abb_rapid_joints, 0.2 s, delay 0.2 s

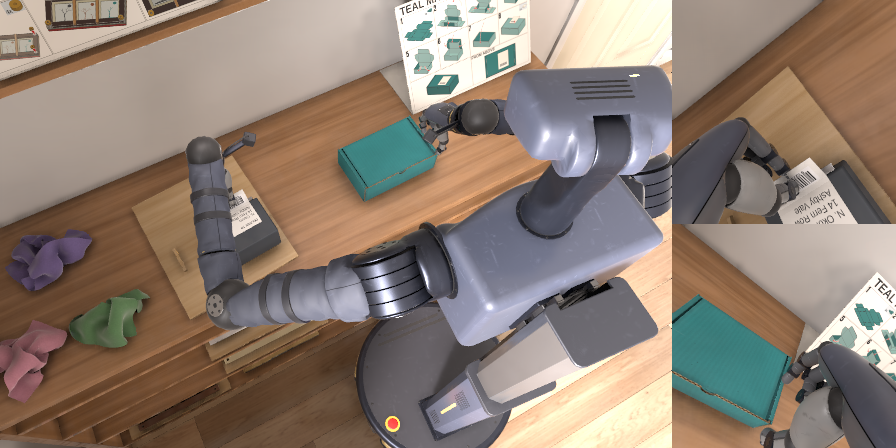R joints 50 34 -65 130 27 -100 70, 442 -79 159, 0 0 -100, 100 8 0, 35, tips 15 12 124, 15 81 125, 7 43 74, -10 40 66, -22 39 59. L joints 29 52 -19 89 52 -92 21, 505 425 102, -41 -8 -91, -89 -17 42, 0, tips 15 -37 125, 17 -51 125, 6 -44 74, -10 -40 66, -22 -39 60. Torso joints 774. Base. Camera -151 394 1171, 41 -15 -90, -37 -93 -1
T_ROB_R: MoveAbsJ [49.7,33.8,-65.1,130.1,27.1,-99.8,69.9], vmax, fine, tool0;
T_ROB_R: g_MoveTo 35.1;
T_ROB_R: Set_thumb [14.9,12.3,124.3];
T_ROB_R: Set_index [15.0,81.5,125.3];
T_ROB_R: Set_middle [6.5,43.5,73.7];
T_ROB_R: Set_ring [-9.7,40.0,66.1];
T_ROB_R: Set_little [-21.7,38.7,59.5];
T_ROB_L: MoveAbsJ [29.1,52.2,-19.0,89.5,52.1,-91.7,21.4], vmax, fine, tool0;
T_ROB_L: g_MoveTo 0.0;
T_ROB_L: Set_thumb [15.2,-36.9,124.7];
T_ROB_L: Set_index [16.6,-51.5,125.5];
T_ROB_L: Set_middle [6.1,-43.8,74.0];
T_ROB_L: Set_ring [-9.8,-40.2,65.7];
T_ROB_L: Set_little [-21.6,-39.0,59.9];
Set_torso [774.1];
Set_base [0.0,0.0,0.0];

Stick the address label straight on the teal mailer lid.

T_ROB_R: MoveAbsJ [49.8,33.8,-65.1,129.9,27.1,-99.8,69.9], vmax, fine, tool0;
T_ROB_R: g_MoveTo 35.0;
T_ROB_R: Set_thumb [14.7,12.8,124.4];
T_ROB_R: Set_index [14.9,82.1,125.3];
T_ROB_R: Set_middle [6.5,43.5,73.8];
T_ROB_R: Set_ring [-9.7,40.0,66.2];
T_ROB_R: Set_little [-21.4,38.6,58.7];
T_ROB_L: MoveAbsJ [29.2,52.2,-19.0,89.5,52.1,-91.8,21.4], vmax, fine, tool0;
T_ROB_L: Set_thumb [16.1,-48.6,120.1];
T_ROB_L: Set_index [18.6,-39.5,121.5];
T_ROB_L: Set_middle [6.1,-43.8,69.4];
T_ROB_L: Set_ring [-9.7,-40.2,61.0];
T_ROB_L: Set_little [-20.0,-39.1,55.2];
